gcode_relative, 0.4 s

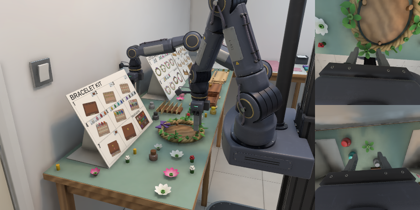R 678 -169 102, 0 0 -100, 2 -100 0, 58. L 282 70 74, 0 0 -100, 0 -100 0, 51. Base. Camera 111 1046 549, 32 -88 -36, -94 -34 -1

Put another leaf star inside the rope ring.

T2 G91 G1 X-0.6 Y0.2 Z-4.5 A0.0 B0.0 C0.0 S48.1
